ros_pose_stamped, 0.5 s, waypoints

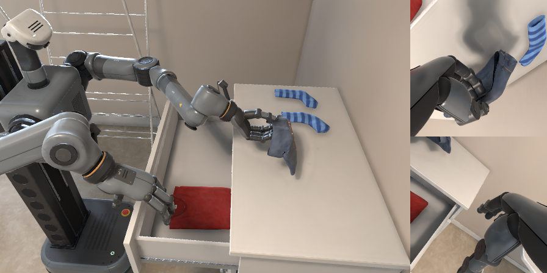R 498 -431 362, 0 0 -100, 100 0 0, 96, tips 17 -13 122, 29 106 123, 6 107 125, -18 107 121. L 815 -75 323, 100 0 8, -8 2 100, 16, tips 17 -31 123, 25 -63 124, 6 -63 124, -14 -61 121. Camera 672 -822 931, -7 74 -67, 100 9 -1
right_pose: {position: {x: 0.4983, y: -0.4315, z: 0.3622}, orientation: {x: -0.706, y: -0.708, z: 0.000, w: 0.001}}
right_gripper: {position: 0.0960}
right_thumb: {thumb_x: 0.0168, thumb_y: -0.0127, thumb_z: 0.1219}
right_index: {index_x: 0.0291, index_y: 0.1060, index_z: 0.1235}
right_middle: {middle_x: 0.0056, middle_y: 0.1070, middle_z: 0.1246}
right_ring: {ring_x: -0.0180, ring_y: 0.1068, ring_z: 0.1211}
left_pose: {position: {x: 0.8154, y: -0.0745, z: 0.3234}, orientation: {x: 0.475, y: 0.481, z: 0.515, w: 0.526}}
left_gripper: {position: 0.0160}
left_thumb: {thumb_x: 0.0174, thumb_y: -0.0305, thumb_z: 0.1227}
left_index: {index_x: 0.0250, index_y: -0.0634, index_z: 0.1245}
left_middle: {middle_x: 0.0056, middle_y: -0.0627, middle_z: 0.1238}
left_ring: {ring_x: -0.0138, ring_y: -0.0607, ring_z: 0.1211}

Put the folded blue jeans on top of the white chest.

right_pose: {position: {x: 0.4981, y: -0.4312, z: 0.3625}, orientation: {x: -0.707, y: -0.708, z: 0.000, w: 0.000}}
left_pose: {position: {x: 0.7610, y: -0.0744, z: 0.2755}, orientation: {x: 0.532, y: 0.540, z: 0.455, w: 0.467}}
left_gripper: {position: 0.0009}
left_thumb: {thumb_x: 0.0200, thumb_y: -0.0595, thumb_z: 0.1107}
left_index: {index_x: 0.0230, index_y: -0.0446, index_z: 0.1177}
left_middle: {middle_x: 0.0056, middle_y: -0.0536, middle_z: 0.1195}
left_ring: {ring_x: -0.0138, ring_y: -0.0553, ring_z: 0.1192}
